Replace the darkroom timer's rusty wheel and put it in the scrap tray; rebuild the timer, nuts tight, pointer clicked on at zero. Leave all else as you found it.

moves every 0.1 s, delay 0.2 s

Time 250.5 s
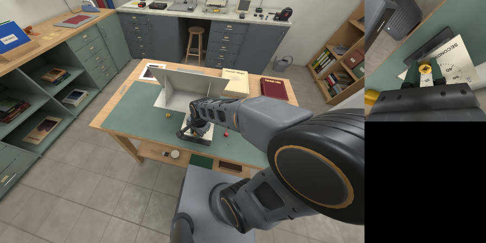C556 R519633321500600500428500569026e545533259

R500500500500500500508
hold
hold
hold
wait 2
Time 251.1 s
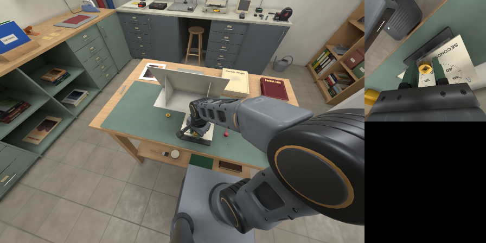C556 R519633321500600500428500569034e545533259

hold
R500499500500523500500
R500499500500546500500
R500500500500555500500
R500500500500556500500
R500500500500556500500
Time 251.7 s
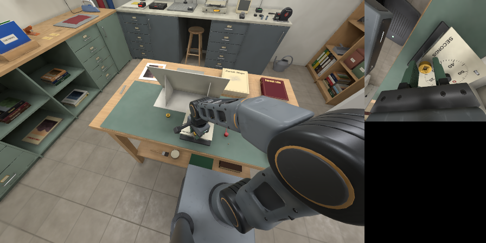C555 R519633321500600500463500593034e545533259

R500500499500557500500
R500500500500557500500
R500500500500557500500
R500500500500557500500
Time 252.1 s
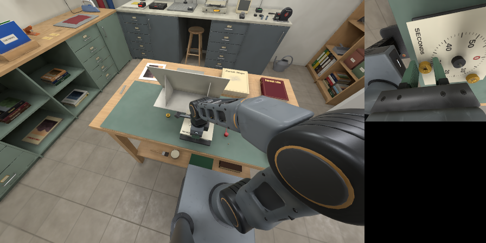C556 R519633321500600500544500590034e545533259

R500500500500556500500
R500500500500556500500
R500500500500557500500
R500500500501556500500
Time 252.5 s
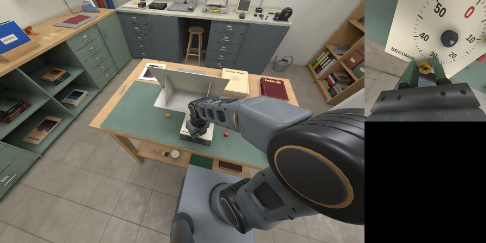C555 R519633321500600500596500528034e545533259

R500500500501557500500
R500500500500557500500
R500500500500556500500
R500500500500556500500
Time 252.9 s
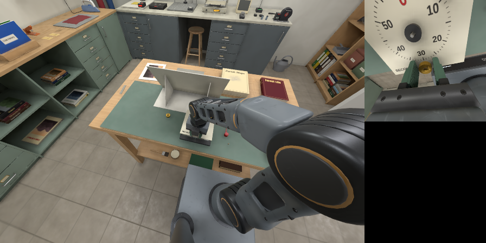C555 R519633321500600500585500448034e545533259

R500500500501557500500
R500500500501557500500
R500500500500554500487
R500499500500541500500
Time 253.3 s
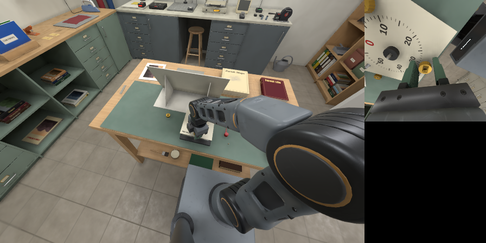C556 R519633321500600500518500402034e545533259

R500500500500526500500
R500500500501512500500
R500500500500500500500
R500500500500479500500
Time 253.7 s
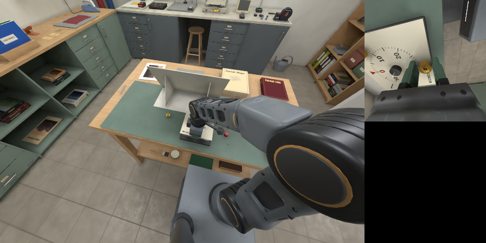C555 R519633321500600499466500406030e545533259

R500500500500459500500
R500499500500448500500
R500499500500447500500
R500499500500447500500
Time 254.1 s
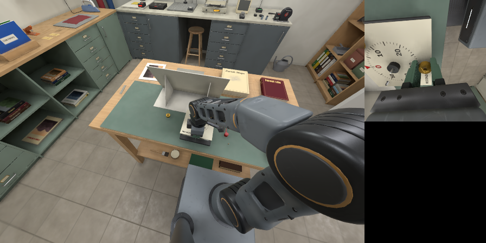C555 R519633321500600500505500400024e545533259

R500499500499447500500
R500499500499447500500
R500499500499447500500
R500499500500447500500
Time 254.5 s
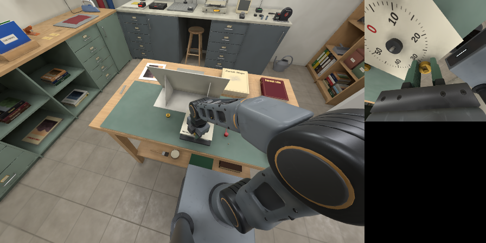C556 R519633321500600500574500433024e545533259

R500499500500447500500
R500499500500447500500
R500499500500447500500
R500499500500447500500
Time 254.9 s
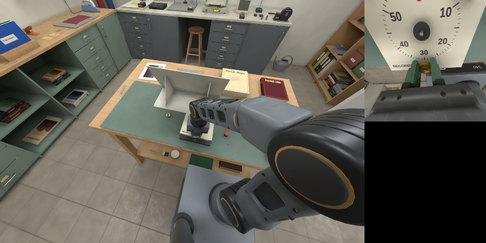C556 R519633321500600500600500504024e545533259

R500499500500447500500
R500499500500447500500
R500499500500447499500
R499499500500447499500
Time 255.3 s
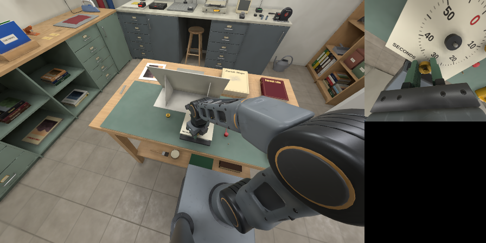C556 R519633321500600500568500573024e545533259

R499500500500447500500
R499500500500446500500
R499499500499446500500
R499499500499447500500
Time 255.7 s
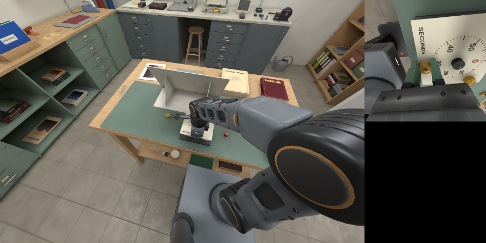C555 R519633321500600500497500600024e545533259

R499500500500451500510
R499500500500468500500
hold
R500500499500498500500
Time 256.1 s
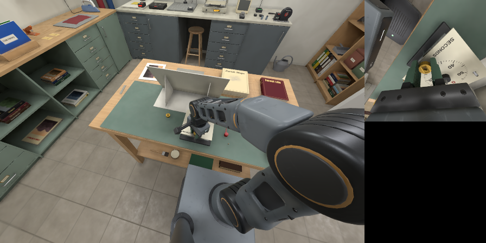C555 R519633321500600500431500572024e545533259

hold
hold
hold
hold
